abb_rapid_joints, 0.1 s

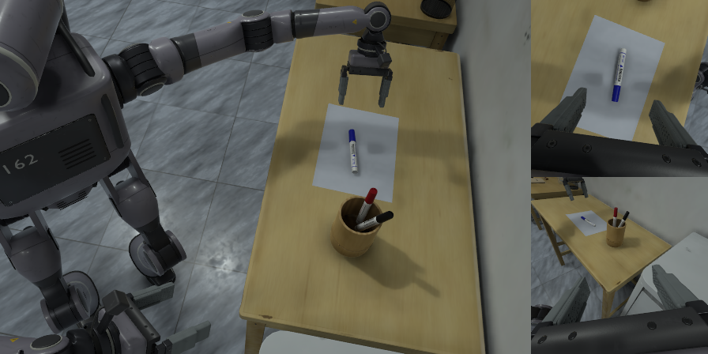R joints 85 14 -67 65 -61 59 -67, 549 70 266, 2 90 -44, 94 13 30, 94. L joints -30 84 53 45 -85 101 -84, 283 729 140, 34 -26 -90, -61 -80 0, 94. Torso joints 274. Camera 792 10 1014, -43 35 -83, 57 82 6
T_ROB_R: MoveAbsJ [85.2,14.2,-67.0,64.6,-60.6,59.4,-66.9], vmax, fine, tool0;
T_ROB_R: g_MoveTo 93.6;
T_ROB_L: MoveAbsJ [-29.5,83.7,53.5,44.7,-85.2,100.7,-83.9], vmax, fine, tool0;
T_ROB_L: g_MoveTo 94.0;
Set_torso [274.0];

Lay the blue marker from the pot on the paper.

Stop;
